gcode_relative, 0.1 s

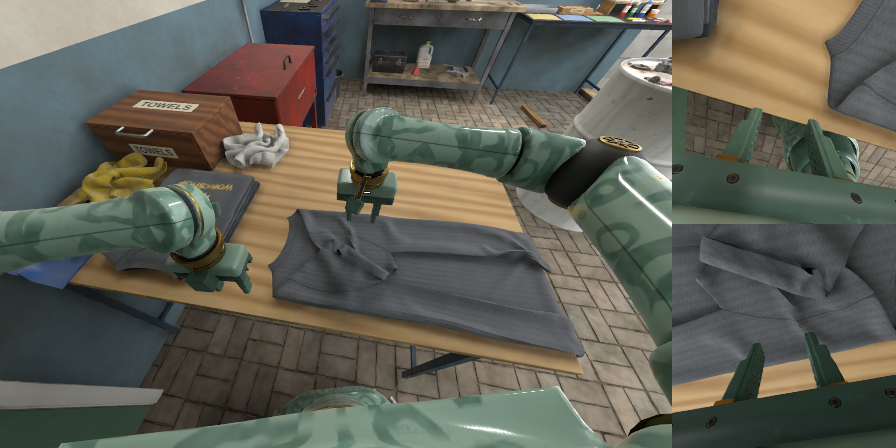R 497 -95 901, 6 0 -100, 21 98 1, 44. L 362 182 876, -2 1 -100, -16 -99 0, 47. Base. Head -5 52. Camera 168 -7 1301, 61 -5 -79, -9 -100 0

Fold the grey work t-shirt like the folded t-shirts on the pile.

T1 G91 G1 X9.4 Y12.6 Z-1.6 A-0.2 B-0.4 C-0.4 S44.3
T2 G91 G1 X2.3 Y-7.4 Z-2.1 A0.1 B0.2 C-0.7 S42.9
